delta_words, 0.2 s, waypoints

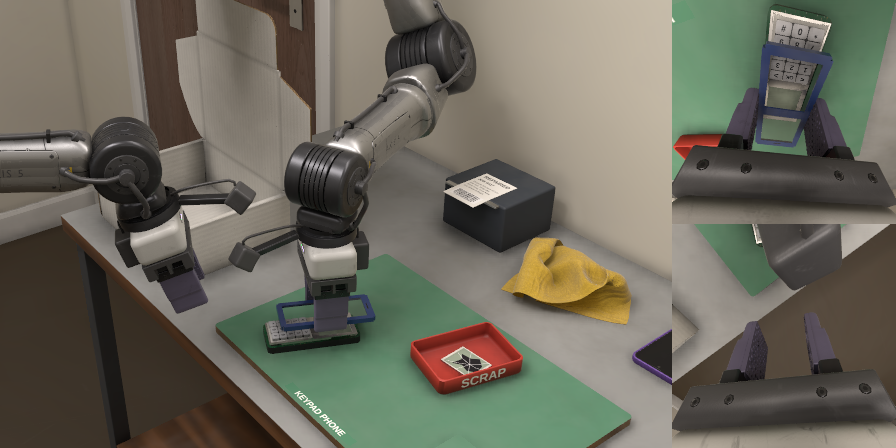R -170 577 855, 29 96 6, 20 0 -98, 40. L -12 628 886, -1 100 1, -20 -1 98, 48. Base. Camera 680, 0 50 87, 100 0 0

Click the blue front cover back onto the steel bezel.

R right 0 tipaway 0 L left 12 down 8 near 5 tipaway 2 tipleft 1 close 39 B500500500
